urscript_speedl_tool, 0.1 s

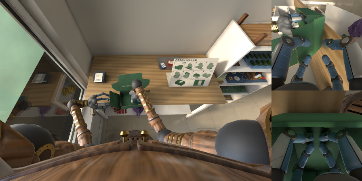R 9 969 418, 0 100 1, -60 0 -80, 27, tips 0 -24 174, 22 0 174, 0 23 174, -23 0 174. L -250 907 374, 87 40 29, -6 66 -75, 56, tips 0 38 179, 38 0 179, 0 -38 180, -37 0 179. Base. Head -1 62. Camera 1836, 0 88 47, 100 0 0

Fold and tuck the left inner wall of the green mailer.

speedl(in_tool([0.000, 0.000, 0.000, 0.00, 0.00, 0.00]), a=5) # right
rq_move(223) # right
set_thumb([0.000, -0.055, 0.025]) # right
set_index([0.082, 0.000, 0.036]) # right
set_middle([0.000, 0.079, 0.037]) # right
set_ring([-0.074, 0.000, 0.037]) # right
speedl(in_tool([0.064, -0.057, 0.085, -0.08, 0.13, 0.13]), a=5) # left
rq_move(183) # left
set_thumb([0.000, 0.000, 0.000]) # left
set_index([0.000, 0.000, 0.000]) # left
set_middle([0.000, 0.000, 0.000]) # left
set_ring([0.000, 0.000, 0.000]) # left
set_base([0.000, 0.000, 0.00])
set_head([0.00, 0.00])
